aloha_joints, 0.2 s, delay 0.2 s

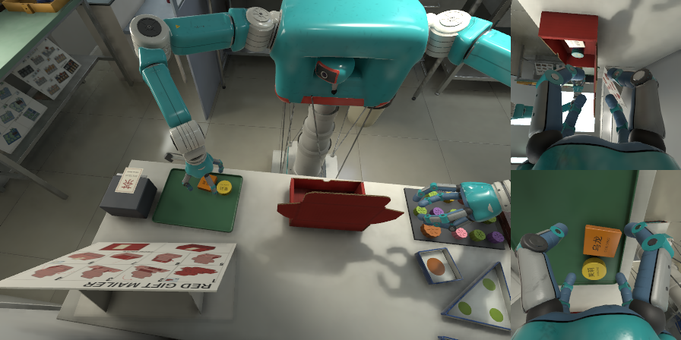R joints 85 81 -95 102 -82 69 84, 450 -407 54, -1 -1 -100, -66 75 0, 96, tips 0 -54 123, 55 0 123, 0 55 123, -55 0 123. L joints 83 59 -73 77 -43 64 73, 558 165 187, 1 -75 -67, 65 51 -56, 46, tips 0 29 123, 29 0 123, 0 -30 123, -29 0 123. Torso joints 381. Base. Camera 815 -180 732, -52 -9 -85, -11 99 -4
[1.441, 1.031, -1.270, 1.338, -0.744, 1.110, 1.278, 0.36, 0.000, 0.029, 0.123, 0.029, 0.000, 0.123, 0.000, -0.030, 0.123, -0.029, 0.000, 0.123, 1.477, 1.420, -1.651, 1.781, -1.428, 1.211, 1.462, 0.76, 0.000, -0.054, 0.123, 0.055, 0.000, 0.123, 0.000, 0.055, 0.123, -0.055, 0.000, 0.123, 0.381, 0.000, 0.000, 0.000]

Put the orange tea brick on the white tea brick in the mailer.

[1.441, 1.031, -1.270, 1.338, -0.744, 1.109, 1.278, 0.36, 0.000, 0.029, 0.123, 0.029, 0.000, 0.123, 0.000, -0.030, 0.123, -0.030, 0.000, 0.123, 1.424, 1.371, -1.662, 1.730, -1.454, 1.160, 1.468, 0.51, 0.000, -0.042, 0.123, 0.034, 0.000, 0.123, 0.000, 0.034, 0.123, -0.035, 0.000, 0.123, 0.381, 0.000, 0.000, 0.000]
